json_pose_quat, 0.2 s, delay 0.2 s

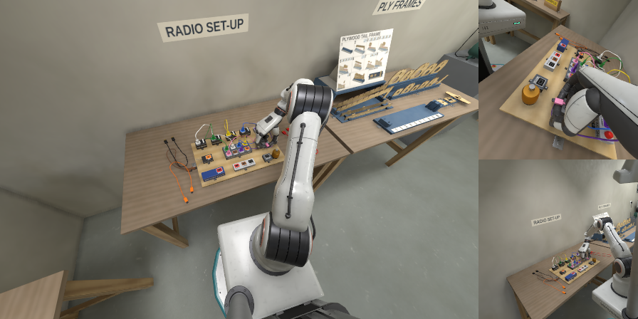R 551 -163 9, -22 -3 -98, -10 99 -1, 2, tips 26 49 154, 25 84 156, 9 61 104, -14 57 93, -31 56 82. Base. Camera 12 137 715, 57 -14 -81, -25 -97 0
{"arm": {"position": [0.551, -0.163, 0.009], "rotation": [0.110, 0.050, -0.993, 0.009], "gripper": 0.002, "thumb": [0.026, 0.049, 0.154], "index": [0.025, 0.084, 0.156], "middle": [0.009, 0.061, 0.104], "ring": [-0.014, 0.057, 0.093], "little": [-0.031, 0.056, 0.082]}, "base": [0.000, 0.000, 0.000]}

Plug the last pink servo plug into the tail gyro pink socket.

{"arm": {"position": [0.552, -0.164, 0.009], "gripper": 0.009, "thumb": [0.022, 0.044, 0.156], "index": [0.024, 0.088, 0.157], "middle": [0.009, 0.062, 0.106], "ring": [-0.014, 0.058, 0.093], "little": [-0.030, 0.055, 0.084]}}
